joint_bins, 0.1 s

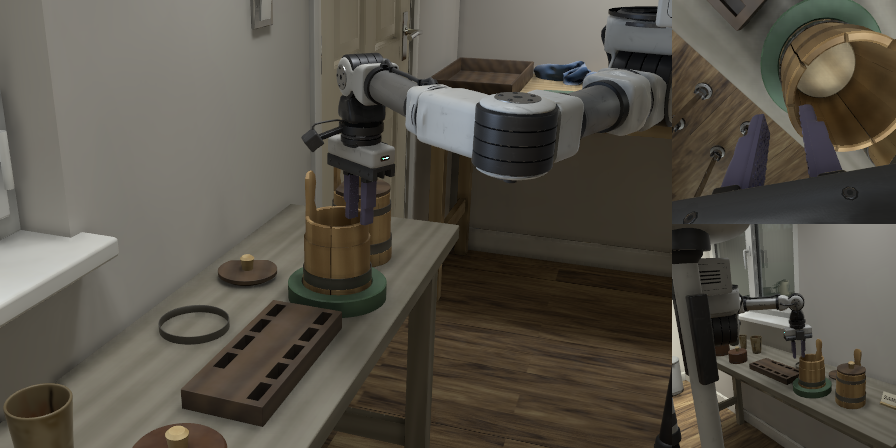R joints -74 89 89 121 -90 -91 72, 648 94 167, 2 -1 -100, 87 -49 2, 26. Torso joints 645. Base. Camera 229 1261 613, 34 -87 -35, -93 -37 0

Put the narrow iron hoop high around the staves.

128 129 125 125 126 126 128 61 128 128 128 128
